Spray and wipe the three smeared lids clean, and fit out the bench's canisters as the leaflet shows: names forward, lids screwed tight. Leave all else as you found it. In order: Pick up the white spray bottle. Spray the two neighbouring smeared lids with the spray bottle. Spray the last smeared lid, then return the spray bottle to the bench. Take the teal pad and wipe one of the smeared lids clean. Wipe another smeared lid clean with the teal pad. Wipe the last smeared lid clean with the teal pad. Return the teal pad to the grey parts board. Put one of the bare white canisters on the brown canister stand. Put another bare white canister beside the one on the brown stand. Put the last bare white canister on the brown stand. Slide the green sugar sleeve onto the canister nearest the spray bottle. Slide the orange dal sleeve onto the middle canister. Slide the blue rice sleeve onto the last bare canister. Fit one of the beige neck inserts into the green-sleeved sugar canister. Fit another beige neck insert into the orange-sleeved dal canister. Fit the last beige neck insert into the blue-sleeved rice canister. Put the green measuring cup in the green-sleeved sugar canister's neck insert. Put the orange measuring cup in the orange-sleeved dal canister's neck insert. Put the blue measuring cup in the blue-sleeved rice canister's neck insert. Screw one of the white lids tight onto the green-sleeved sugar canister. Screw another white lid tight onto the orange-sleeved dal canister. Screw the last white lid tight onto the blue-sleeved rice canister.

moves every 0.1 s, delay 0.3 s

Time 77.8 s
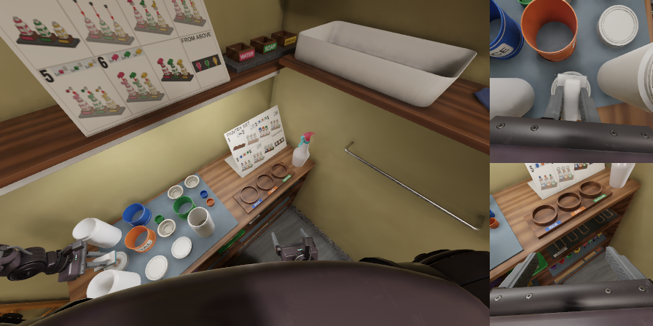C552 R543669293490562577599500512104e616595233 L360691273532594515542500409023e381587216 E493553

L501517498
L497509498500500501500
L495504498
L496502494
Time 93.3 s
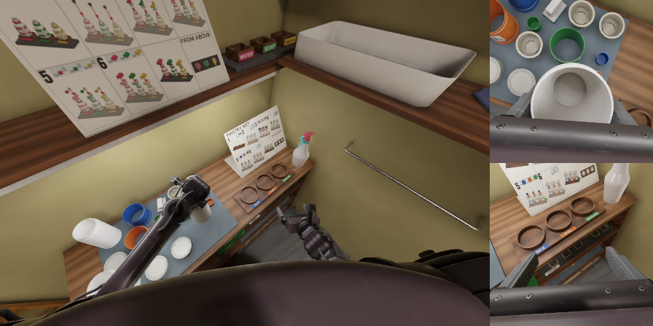C552 R551667318491562578599500512104e621588243 L448662323471594519554499584089e417620233 E493553

R499499497500500500500
hold
hold
hold
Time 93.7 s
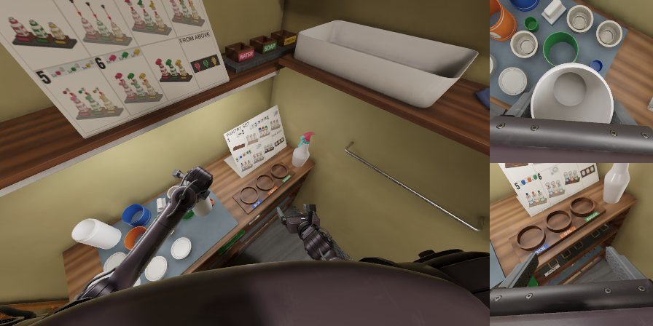C553 R551667317491562578599500512104e621588242 L448663328469594516547500588089e421621240 E493553

L499500500
L499500500
hold
hold
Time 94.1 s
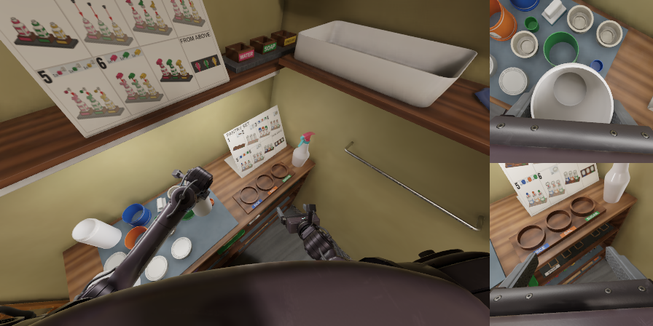C552 R551667318491562578599500512104e621588243 L448663328469594517547500588089e421621241 E493553

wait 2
B502497496
B507490485
B514480469
B521469453
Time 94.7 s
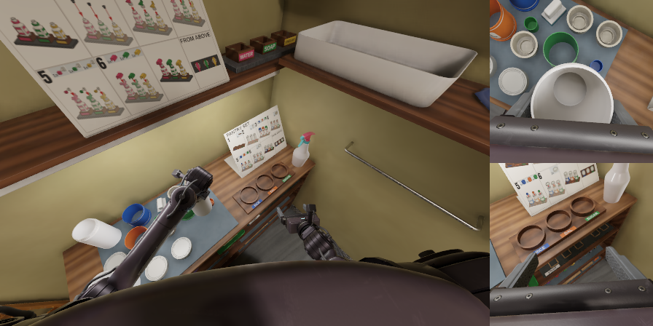C552 R551667318491562578599500512104e621588243 L448663329469594517547500588089e421621241 E493553

B526461441
L505499502 B528456435
B529454432
B528456434
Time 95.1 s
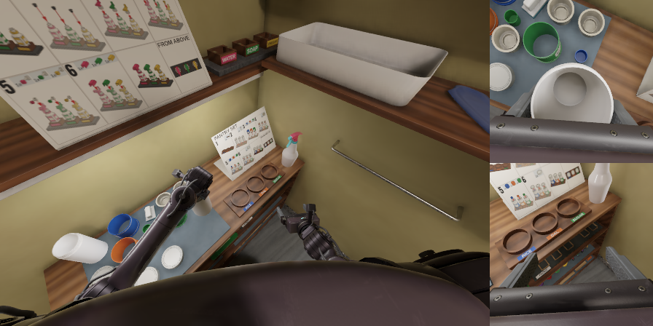C552 R552667319491562578599499511104e623588245 L450663330470594517547499588089e424621243 E493553

B525461440
B521468450
B515476464
B508487480
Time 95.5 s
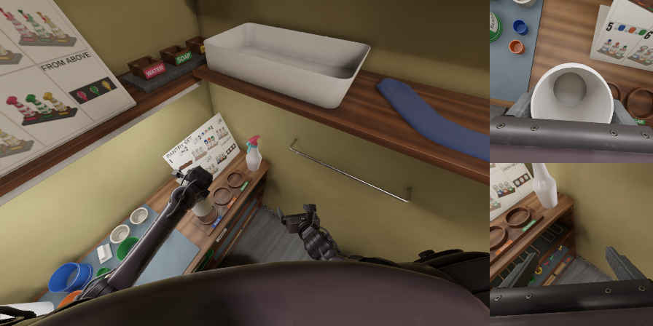C553 R550667317491562578599500512104e620588242 L448663328469594516547500588089e420621239 E493553

hold
hold
hold
hold
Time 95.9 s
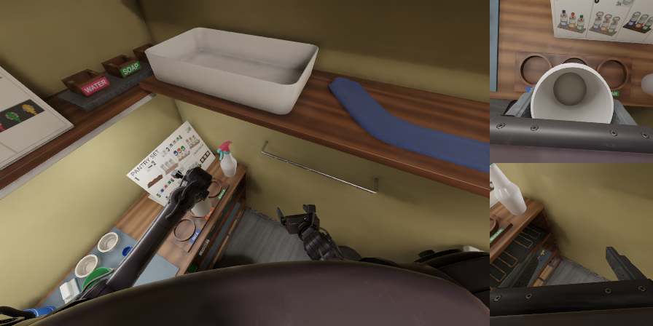C553 R549667317491562578599500512104e619588241 L447663328469594516547500588089e419621239 E493553

hold
hold
hold
hold
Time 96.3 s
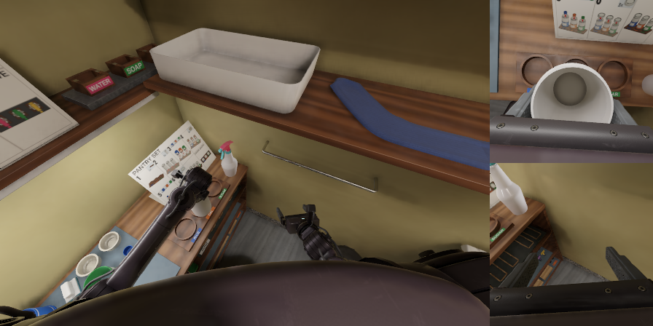C552 R551667318491562578599500511104e622588244 L449663329470594517547500588089e422621241 E493553

hold
hold
hold
hold
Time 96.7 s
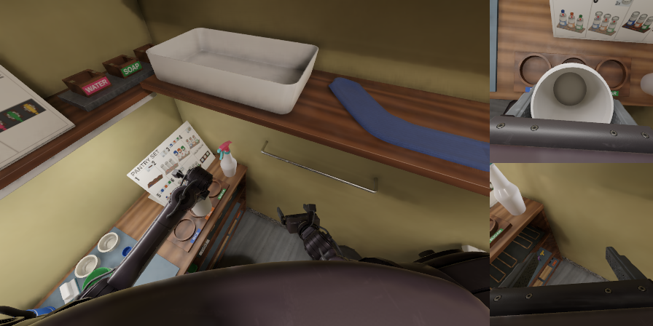C552 R550667318491562578599500512104e620588243 L448663328469594517547500588089e420621240 E493553

hold
L500499499
hold
L500497498
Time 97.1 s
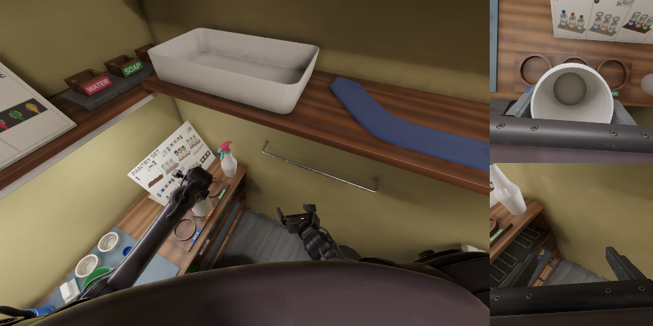C552 R551667318491562578599500512104e621588243 L448663329469594517547500588089e421621241 E493553

hold
hold
hold
hold
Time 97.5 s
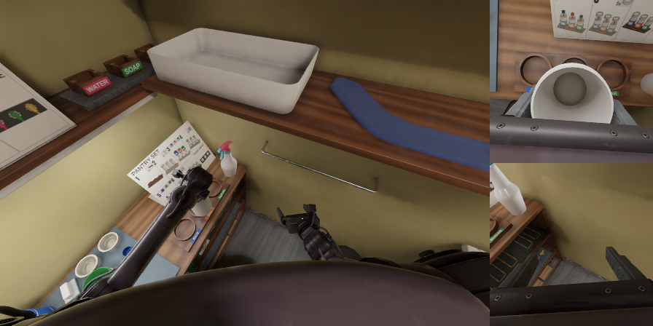C552 R551667318491562578599500512104e621588243 L448662328469594517547500588089e421621241 E493553

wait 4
L499500498
hold
L499500499
hold
hold
L501501513
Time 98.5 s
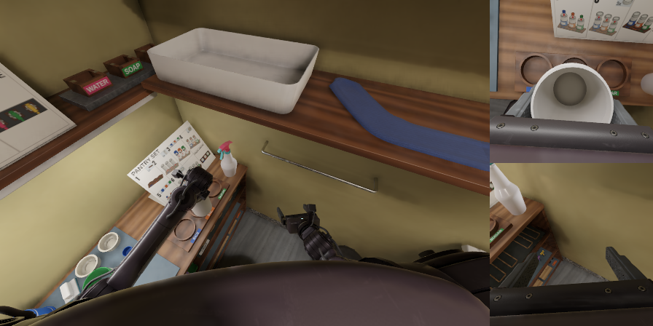C552 R551667318491562578599500512104e621588243 L448662328469594517547500588089e421621241 E493553

L503503527
L504504535
L504504536
L504504536
L504504535
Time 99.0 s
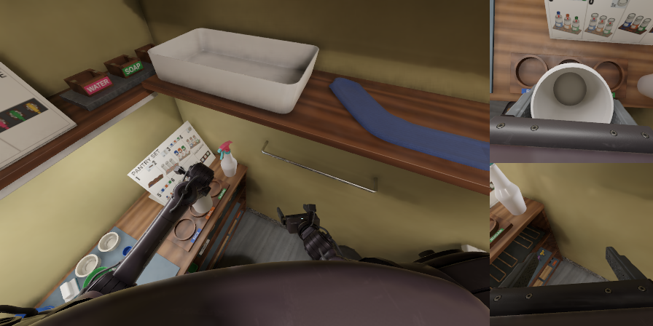C552 R551667318491562578599500512104e621588243 L449663335469594516547500588089e423621246 E493553

L503504534
L503504534500499499500
L503506529
L502510521501500500500
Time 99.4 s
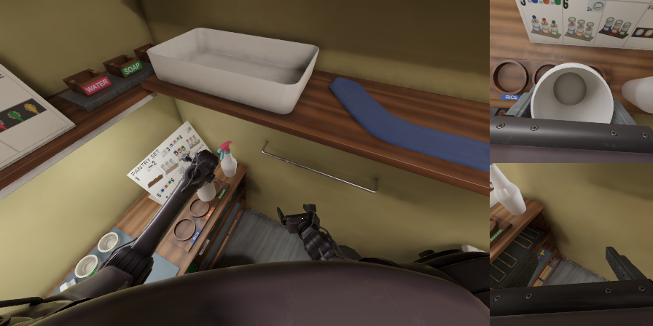C552 R551667317491562578599500512104e621588243 L451666350469594516547500588089e430618259 E493553

L500517510
L499521502
L499518498
L499511498
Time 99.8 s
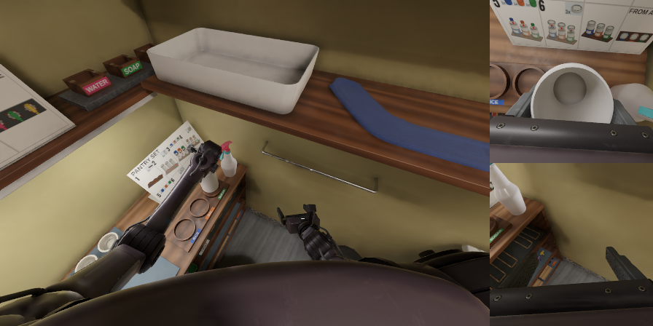C553 R550667317491562578599500512104e621588242 L453669363469594516546501589089e436613270 E493553

L500509498
L500509499
L499508499
L499508499
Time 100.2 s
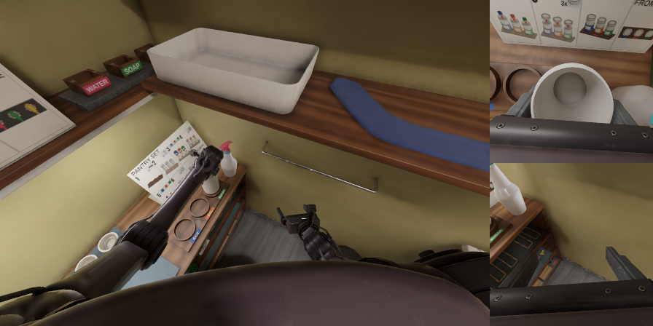C552 R550667317491562578599500512104e621588243 L453677364469594516546500589089e437612271 E493553

L499509499
L499508499
L499504499
hold
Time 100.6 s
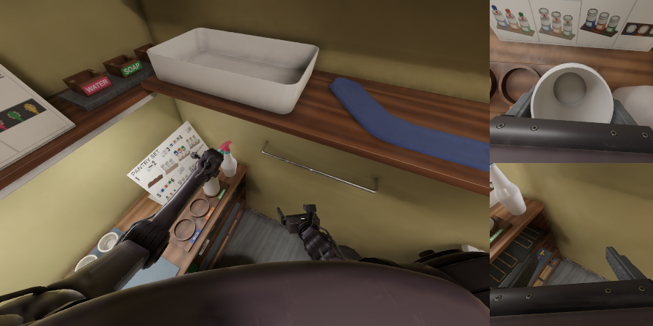C552 R550667317491562578599500512104e621588243 L453681364469594516546500589089e438612272 E493553

hold
L499499498500500500519
hold
hold
hold
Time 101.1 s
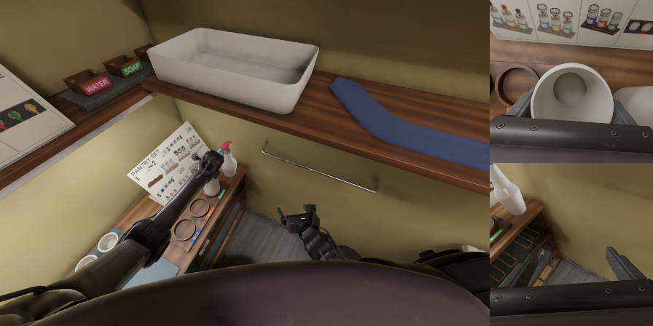C552 R550667317491562578599500512104e621588243 L453684364469594516547500589089e439612272 E493553

hold
hold
hold
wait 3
L499497499
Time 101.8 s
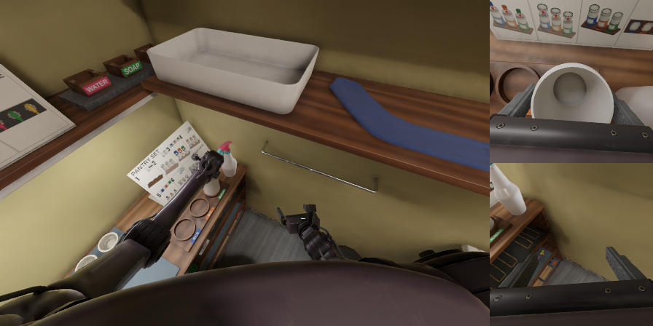C552 R550667317491562578599500512104e621588243 L453684364469594516547500589108e439612272 E493553

L499484499
L499470498
L499461498
L498459498
L492464495500503499500
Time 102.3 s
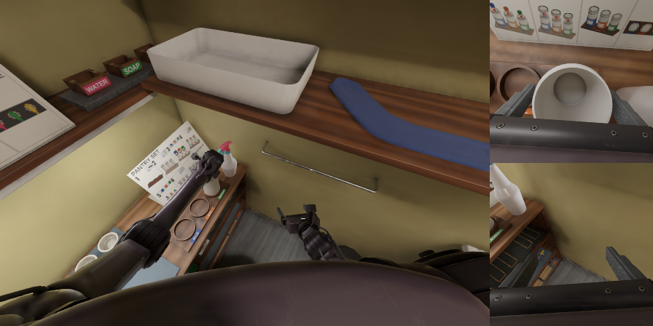C552 R550667317491562578599500512104e621588243 L453681364469594516546500589108e438612272 E493553

L482472491499507499500
L469482484499512499500
R499499499 L459490478499516499500
L455499473499517499500
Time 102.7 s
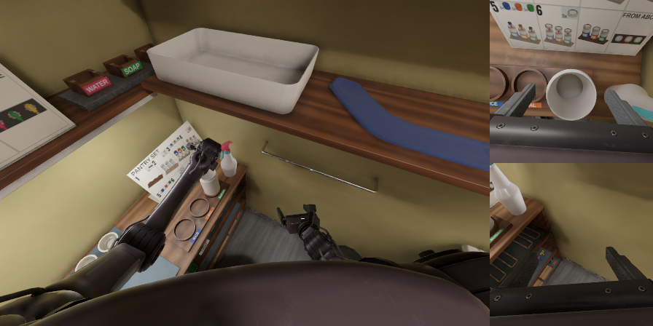C552 R550667317491562578599500512104e621588243 L452666364470594517547499588108e435613269 E493553

L457505473499517499500
L465511476499515499500
L476514482499511499500
L488510490500506500500
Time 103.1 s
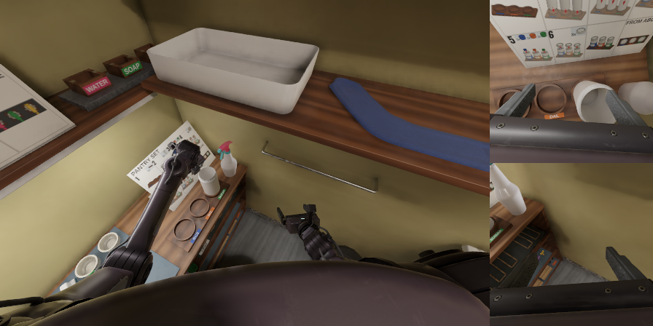C552 R551667317491562578599500512104e621588243 L436660355476595522566500575108e429619256 E493553

L496503496
hold
hold
hold
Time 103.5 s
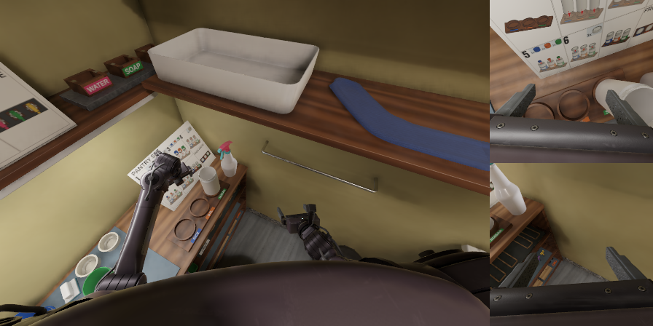C552 R551667318491562578599500512104e621588243 L425665348481595525578499562108e428622245 E493553

B496502506
B490507516
B483512527
B476516537
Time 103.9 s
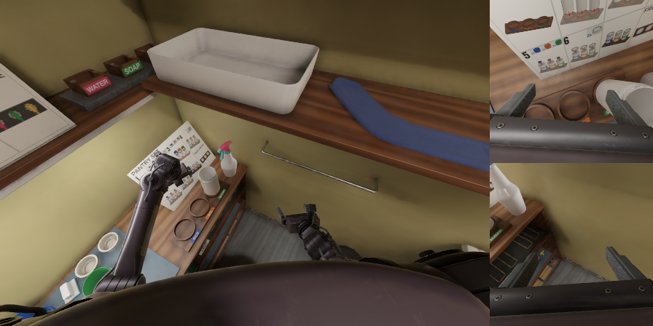C552 R551667318491562578599500512104e621588243 L424664348481595525578500562108e428622245 E493553

B469520547
B463523556
L500499498500500500500 B458526563
B455528569
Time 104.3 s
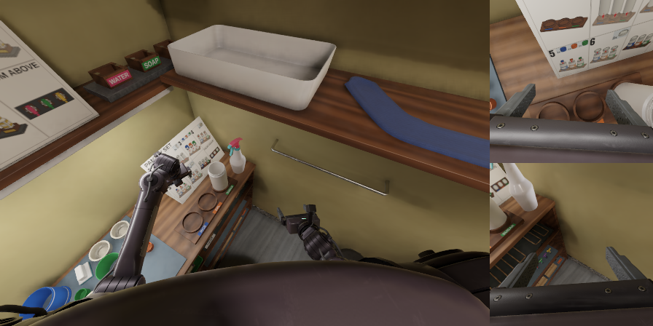C553 R550667317491562578599500512104e620588241 L424664347481595524578500563108e427622243 E493553

B452529573
B450530576
B449531577
B450530577
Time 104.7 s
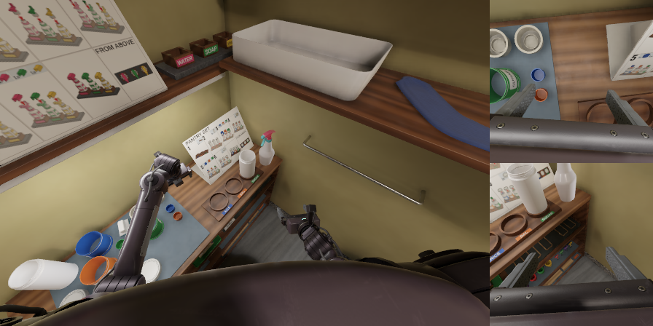C553 R551667317491562578599500512104e621588242 L425664347481595524578500563108e428622244 E493553

B451530576
B453528572
B457527566
B462524559
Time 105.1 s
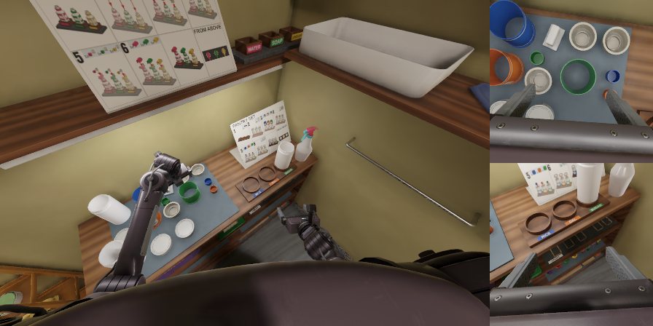C552 R551667317491562578599500512104e622588243 L425665348481595524578500563108e429622245 E493553

B467521551
B473517542
B480513531
B486509521
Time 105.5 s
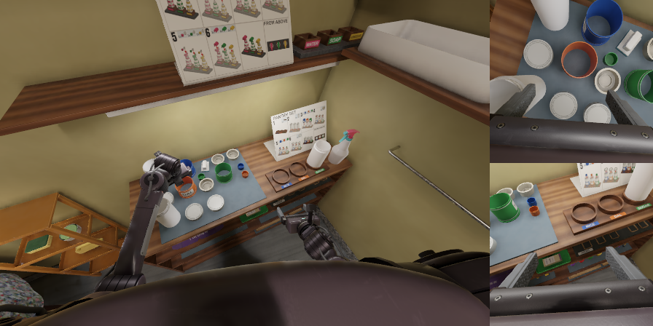C552 R551667318491562578599500511104e622588244 L425664348481595525578500562108e429622246 E493553

B493505510
hold
hold
hold
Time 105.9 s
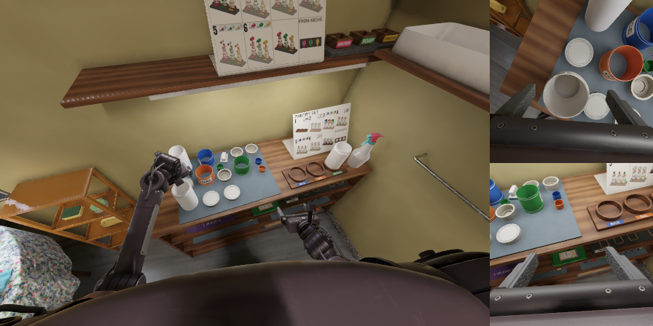C552 R551667318491562578599500511104e622588244 L425665349481595525578499562108e429622247 E493553

hold
hold
hold
hold
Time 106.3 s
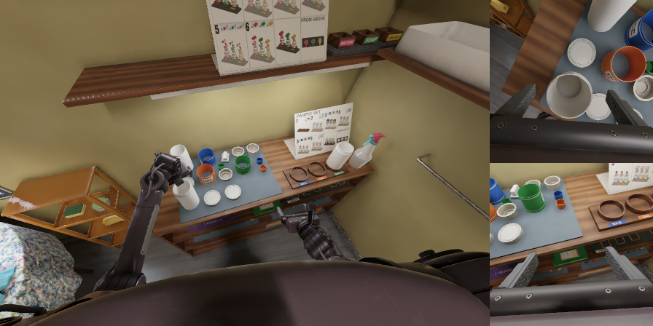C553 R551667318491562578599500511104e621588243 L424665348481595524578500562108e428622245 E493553

hold
hold
L502509497
L503520495
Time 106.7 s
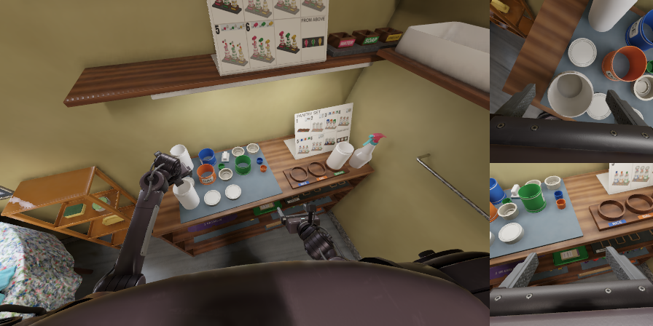C552 R551667318491562578599500512104e621588243 L425664348481595524578500563108e428622245 E493553

L502525495
L500525498
L499525499
L499525499
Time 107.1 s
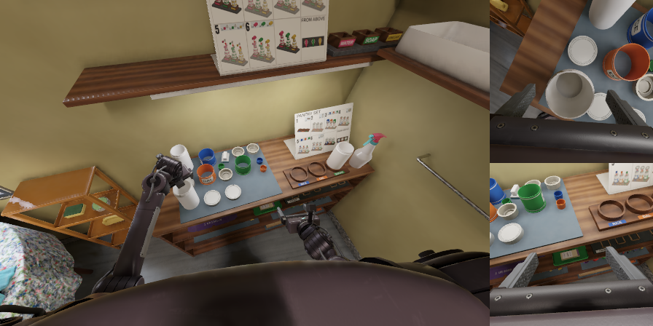C552 R551667318491562578599500512104e621588243 L425669347481595524578500563108e427622244 E493553

L500524499
L500521499
L500512499500500500500
hold
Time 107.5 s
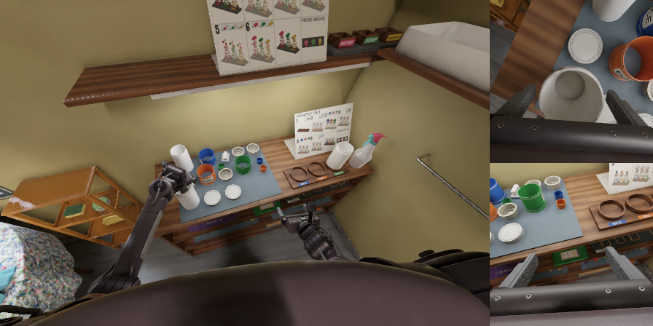C552 R551667318491562578599500512104e621588243 L425680347481595524578500563108e425621244 E493553

L500499499
L500499499500500500480
hold
hold
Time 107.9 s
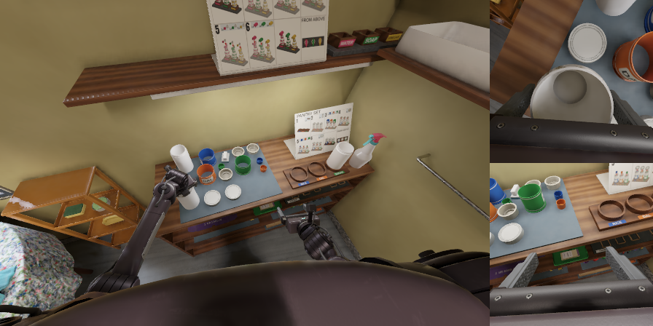C552 R551667318491562578599500512104e621588243 L425686347480595524578500563108e424621245 E493553

hold
hold
hold
hold
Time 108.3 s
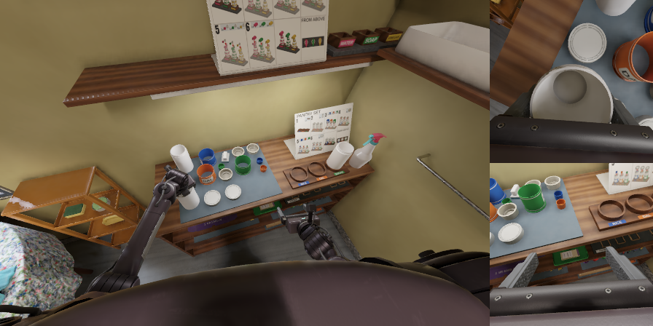C552 R551667318491562578599500512104e621588243 L425686347480595524578500563091e424621245 E493553

L500500499500500500497
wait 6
L500484499500500500496
L500469499
L499461499501500500505
L501460497500501500500
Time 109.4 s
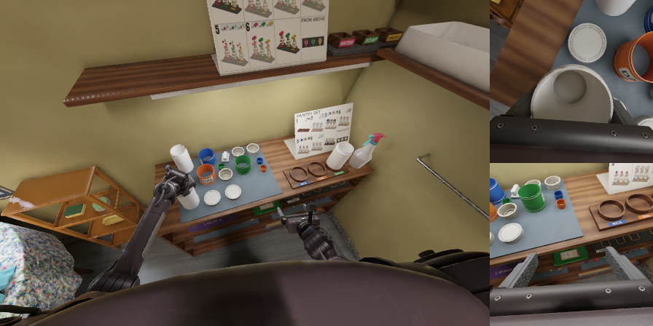C552 R551667318491562578599500512104e621588243 L426686347480595524578501563090e424621245 E493553

L508463494500504500500
L517470492500507500500
L521476492500509500500
L520481493500509500500
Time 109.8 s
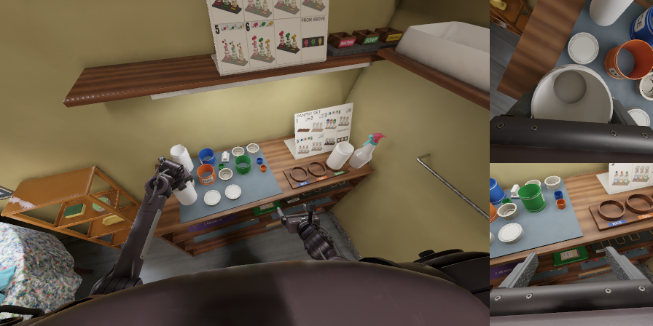C552 R551667318491562578599500512104e621588243 L426669346481595525579500562089e427622243 E493553

L512490495500505500500
L504497498
hold
hold
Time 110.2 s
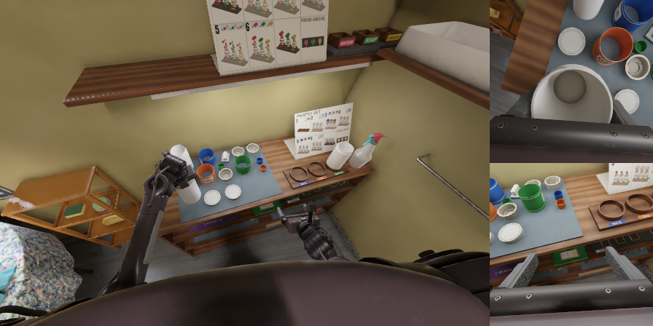C552 R551667318491562578599500512104e621588243 L435659344484595527586500551089e431623241 E493553

hold
hold
B502498497
B506492488
B512484475
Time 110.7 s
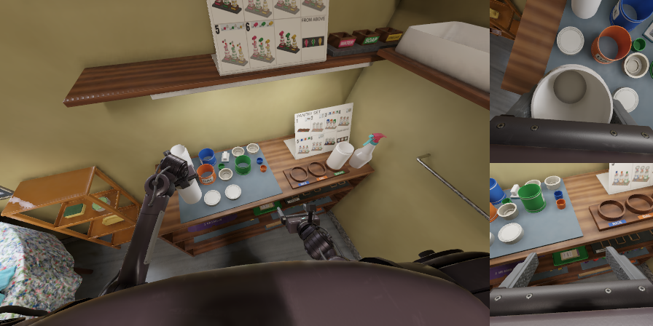C552 R551667318491562578599500512104e621588243 L435659343484595527586500551089e431623241 E493553

B517475462
B522467451
B527460441
B530455434
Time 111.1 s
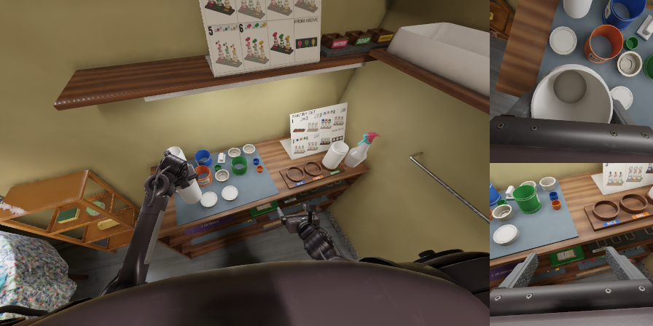C552 R551667318491562578599499511104e623588245 L436660344484595527586500551089e433623243 E493553

B532452428
B532450426
B532450426
B531451427
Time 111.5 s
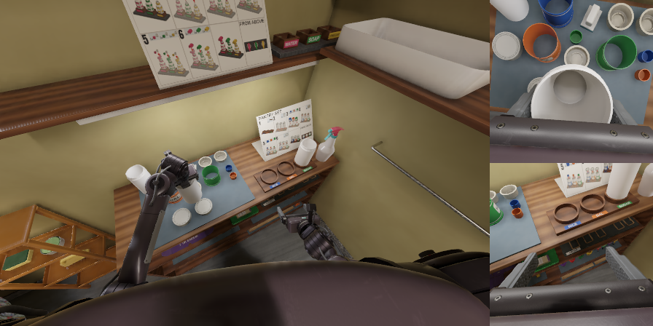C552 R551667318491562578599500511104e622588243 L436660344484595527586500551089e432623241 E493553

B529454431
B527459439
B524465448
B519472458
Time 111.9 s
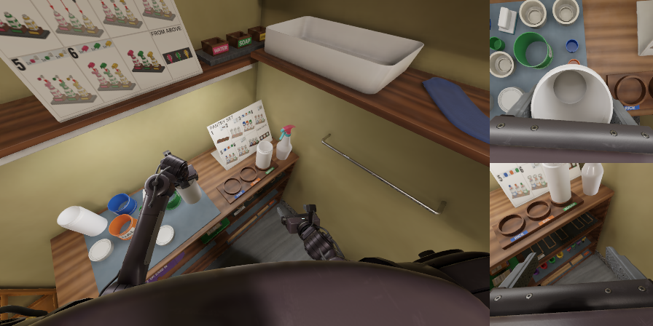C553 R551667317491562578599500512104e621588242 L435659343484595527586500551089e431623240 E493553

B514481470
B508490483
L497499497
hold
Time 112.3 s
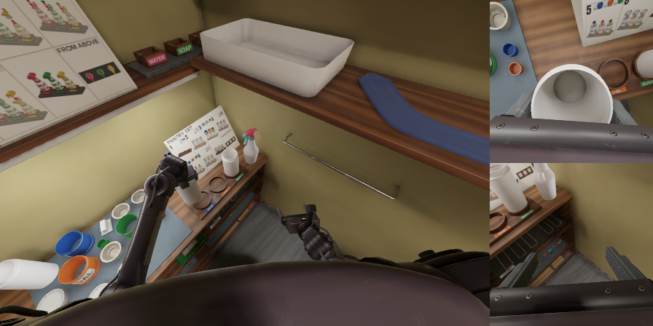C553 R550667317491562578599500512104e619588242 L434659343483595526586501551089e430623239 E493553

hold
hold
hold
hold
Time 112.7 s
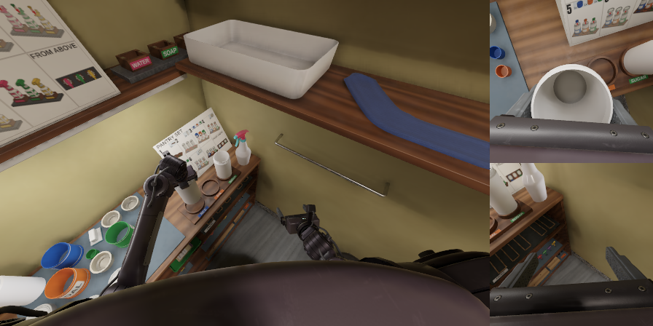C552 R550667317491562578599500512104e620588242 L434659343484595527586500551089e431623240 E493553

hold
hold
hold
hold
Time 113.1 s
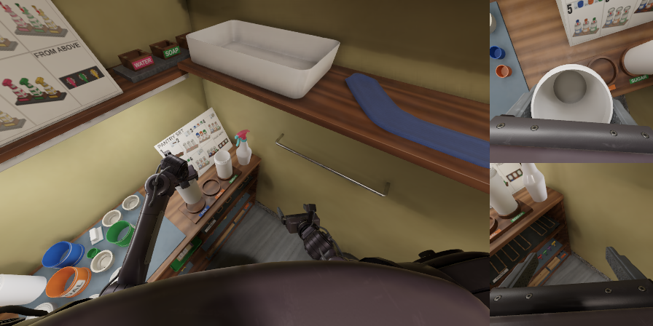C552 R551667318491562578599500511104e621588243 L435659343484595527586500551089e431623241 E493553

hold
hold
hold
L500499499
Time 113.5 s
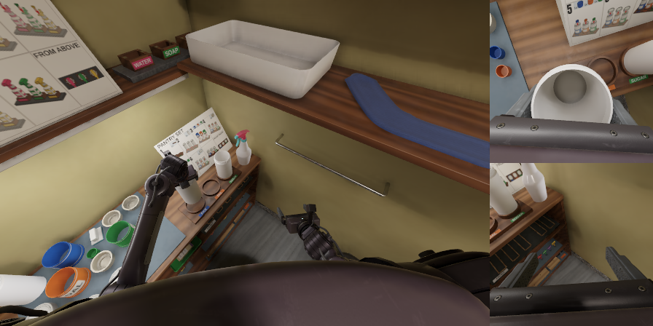C552 R551667318491562578599500512104e621588243 L435659343484595527586500551089e431623241 E493553

hold
L500497499
hold
hold
